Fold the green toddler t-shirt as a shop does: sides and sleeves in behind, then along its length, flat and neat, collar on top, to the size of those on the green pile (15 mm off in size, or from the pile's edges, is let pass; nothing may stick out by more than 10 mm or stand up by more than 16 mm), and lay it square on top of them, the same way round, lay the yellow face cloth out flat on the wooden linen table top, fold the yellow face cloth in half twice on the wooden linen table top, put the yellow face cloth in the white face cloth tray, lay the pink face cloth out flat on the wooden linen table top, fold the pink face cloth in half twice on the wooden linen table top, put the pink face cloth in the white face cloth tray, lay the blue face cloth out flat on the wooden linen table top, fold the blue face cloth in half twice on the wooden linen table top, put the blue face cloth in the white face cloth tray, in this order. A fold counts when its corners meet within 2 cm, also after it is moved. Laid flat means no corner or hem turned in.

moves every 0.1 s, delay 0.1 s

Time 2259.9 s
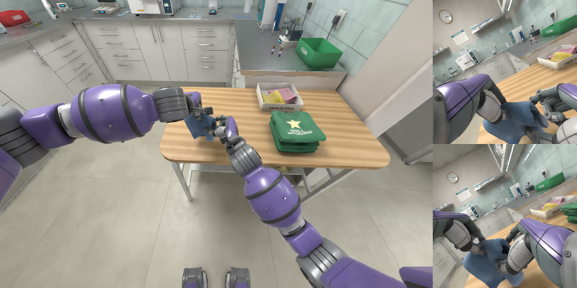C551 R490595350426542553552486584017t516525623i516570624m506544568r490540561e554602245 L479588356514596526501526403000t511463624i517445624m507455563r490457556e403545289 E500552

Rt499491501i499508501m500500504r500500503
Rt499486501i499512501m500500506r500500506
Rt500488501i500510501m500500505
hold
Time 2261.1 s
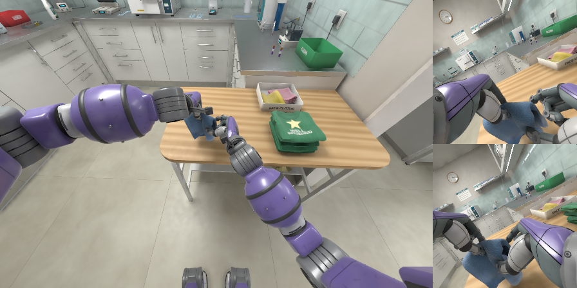C551 R490595350426542553552486584018t516525623i516571624m506544572r490540563e554602245 L479588356514596526501526403000t511463624i517445624m507455563r490457556e403545289 E500552

Rt500502500i500498500m500500497
R500499500t499498501i499501501m500500499r500500499
Rt499493501i499505501m500500503r500500503
Rt499491501i499506501m500500502r500500505
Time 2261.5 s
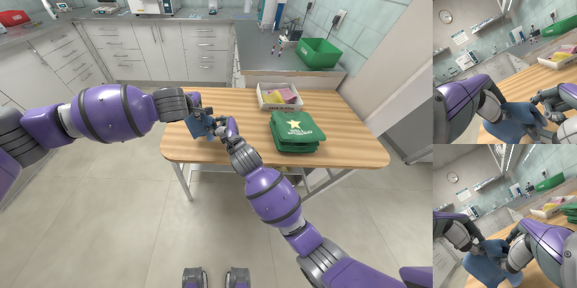C551 R490595350426542553552486584014t516527623i516569625m506544569r490540561e554602245 L479588356514596526501526403000t511463624i517445624m507455563r490457556e403545289 E500552

Rm500500502
Rt500496501m500500502
Rt500501500i500499500m500500503
Rt501506500i501496500m500500502
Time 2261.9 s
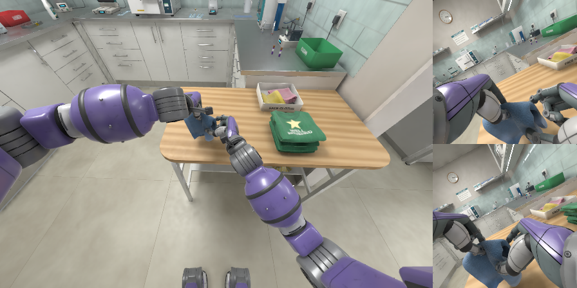C551 R490595350426542553552486584024t515519624i515574625m506543573r490540566e554602245 L479588356514596526501526403000t511463624i517445624m507455563r490457556e403545289 E500552

Rt501511499i501491499m500500499r500500498
Rt501514498i501487498m500500497r500500497
Rt501512497i501488497m500500497
R501500500t500508498i500493498m500500497r500500497
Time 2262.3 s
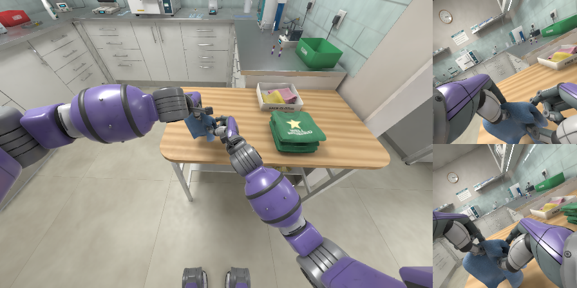C551 R490595350426542553552486584005t516533623i516563624m506543571r490540563e554602245 L479588356514596526501526403000t511463624i517445624m507455563r490457556e403545289 E500552

Ri500496499m500500497r500500497
Rt500504500i500496500m500500497
Rt500506499i501494499m500500497r500500497
Rt500508498i501491498m500500497
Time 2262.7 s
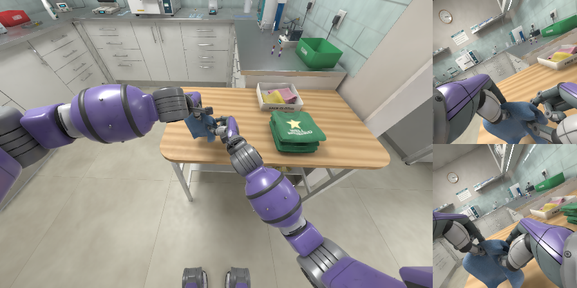C551 R490595350426542553552486584003t516535623i516562624m506543568r490541560e555601245 L479588356514596526501526403000t511463624i517445624m507455563r490457556e403545289 E500552

Rt500509498i501490497m500500497r500501497
hold
Rm500501498r500501498
Rt501508497i502490497r500501499
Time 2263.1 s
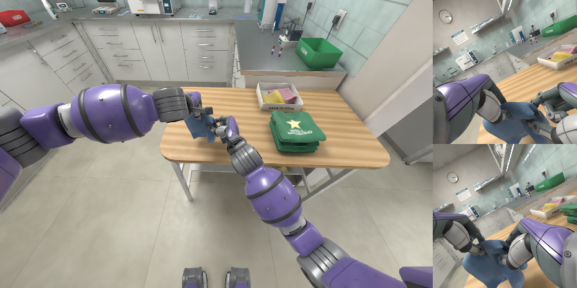C551 R490595350426542553552486584001t516537623i516561624m506544564r490542557e555601245 L479588356514596526501526403000t511463624i517445624m507455563r490457556e403545289 E500552

Rm500501499r500501499
R501500500m500501499r500501499
hold
Rt500509498
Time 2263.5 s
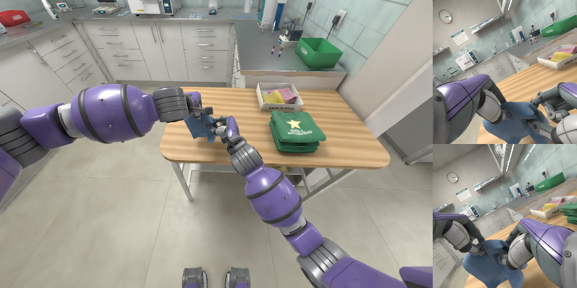C551 R490595350426542553552486584001t516536622i516560624m506545563r490543556e555601245 L479588356514596526501526403000t511463624i517445624m507455563r490457556e403545289 E500552

hold
hold
Rt500509497i501489497
hold
hold
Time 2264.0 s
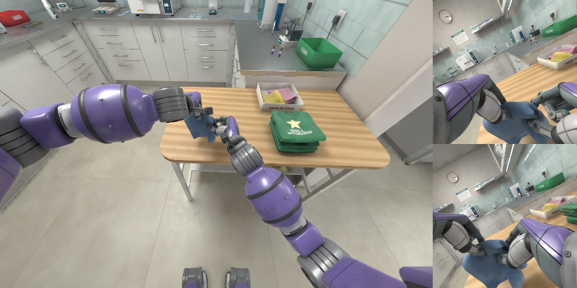C551 R490595350426542552552486584001t516537623i516561624m506545562r490543556e555601245 L479588356514596526501526403000t511463624i517445624m507455563r490457556e403545289 E500552

R500499500t501510497i502488496
hold
hold
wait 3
R501499501500498500500
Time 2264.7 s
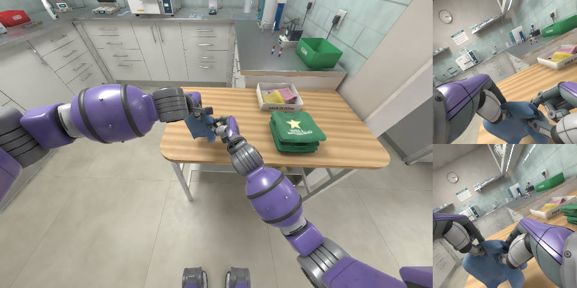C551 R490595350426542553552486584001t516537623i516561625m506545562r490543556e555601245 L479588356514596526501526403000t511463624i517445624m507455563r490457556e403545289 E500552

R501498502501496499500
R502497503501494498500
R502497503501493497500
R501496504501492497500
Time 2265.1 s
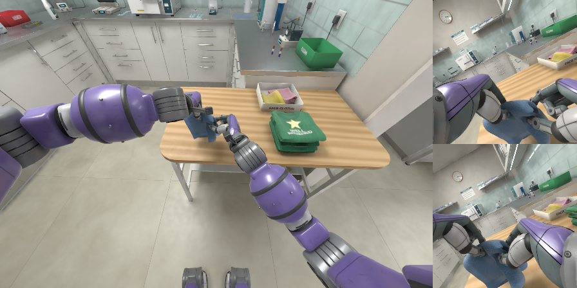C551 R491594351424543548547484587001t516537623i516560625m506545562r490543556e558600248 L479588356514596526501526403000t511463624i517444624m507455563r490457556e403545289 E500552

R502496504501491497500
R502496504501491497500
R503495504501491497500
R502496504500492497500
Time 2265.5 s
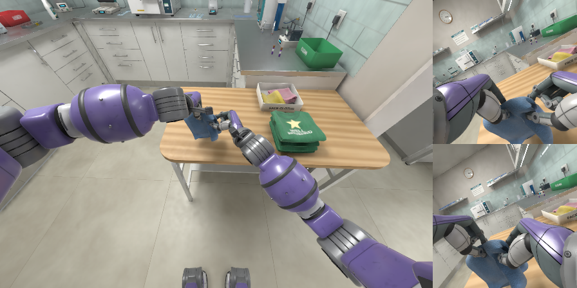C551 R491592352420546540535481592001t517537623i516560624m506545562r490543556e567596254 L479588356514596526501526403000t511462624i517444624m507455563r490457556e403545289 E500552

R502496504500492497500
R501497503501493498500
R502497503501495499500
R501498501500497499500
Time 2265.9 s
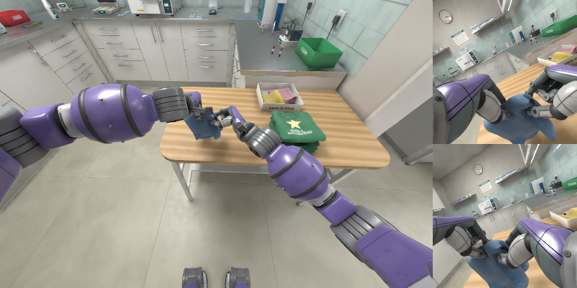C551 R492591353418548531524479595001t517536623i516560624m506545562r490543556e575589260 L479588356514596526501526403000t511462624i517444624m507455563r490457556e403545289 E500552

hold
hold
R500500500
hold
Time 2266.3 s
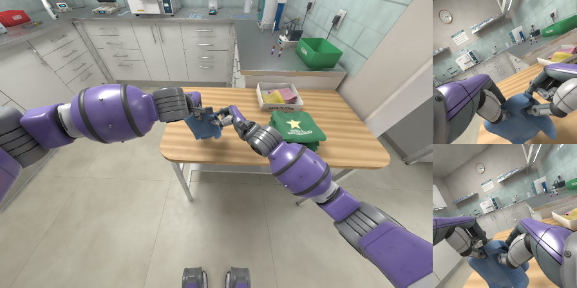C551 R492591353418549530523479595001t517536623i516560624m506545562r490543556e576588261 L479588356514596526501526403000t511462624i517444624m507455563r490457556e403545289 E500552

hold
hold
hold
hold
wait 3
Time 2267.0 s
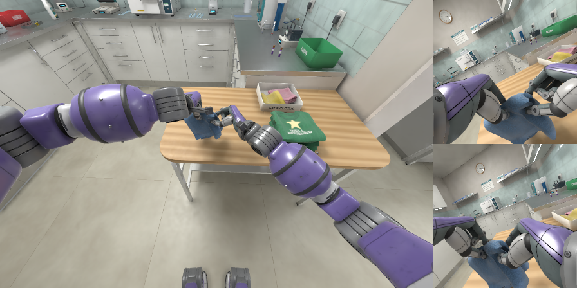C551 R492591353418549530523479595001t517536623i516560624m506545562r490543556e576588261 L479588356514596526501526403000t511462624i517444624m507455563r490457556e403545289 E500552

R501499500500499500500
R503499501501498499500
R504499502501497498500
R504499502501497498500
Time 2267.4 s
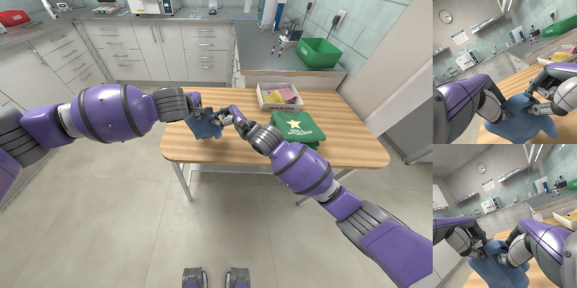C551 R493591354418549529521478595001t517536623i516560624m506545562r490543556e577587262 L479588356514596526501526403000t511462624i517444624m507455563r490457556e403545289 E500552

R504498501500497498500
R505499501500496498500
R505498502501496498500
R505499502501496498500
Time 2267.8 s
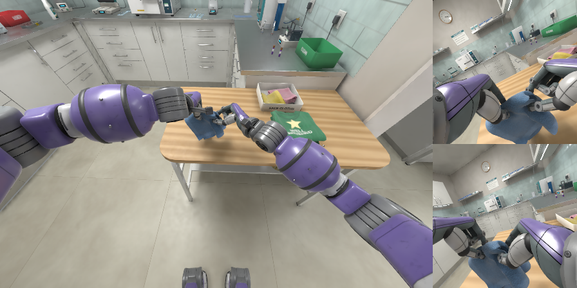C551 R494590354418552525516477596001t517536624i516560624m506545562r490543556e581583264 L479588356514596526501526403000t511462624i517444624m507455563r490457556e403545289 E500552

R505498501501497498500
R505499501500497498500
R504499501500498498500
R503499501500498499500
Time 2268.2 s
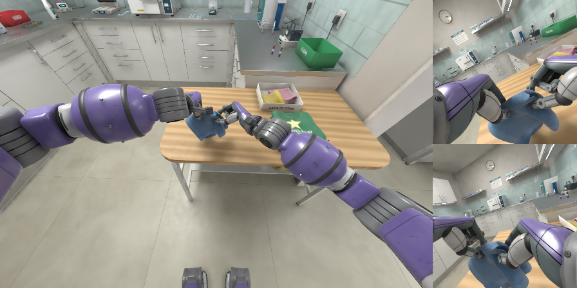C551 R496590354419554522510476596001t517536624i516559624m506545562r490543556e585578267 L479588356514596526501526403000t512462624i517445624m507455563r490457556e403545289 E500552

hold
hold
R502500500
hold
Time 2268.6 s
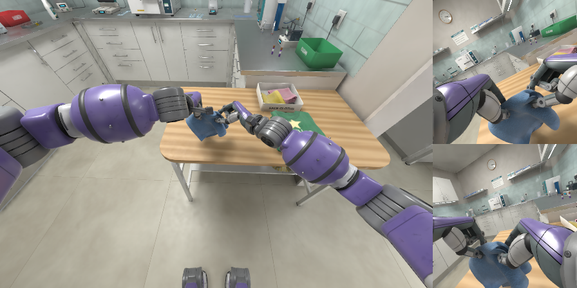C551 R496590355419554521509476597001t517536624i516559624m506545562r490543556e585578267 L479588356515596526501526403000t512462624i517445624m507455563r490457556e403545289 E500552

hold
hold
hold
hold
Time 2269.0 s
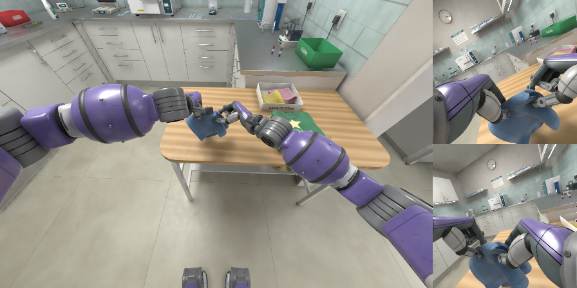C551 R496590355419554521509476597001t517536624i516559624m506545562r490543556e585577267 L479588356515596526501526403000t512462624i517445624m507455563r490457556e403545289 E500552

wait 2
R501499501502500499500 L498500501501499501500
R501499502504500499500 L498500501503499501500
R501499502505500498500 L498500501504500500500
R501499502505501498500 L498500502505500500500
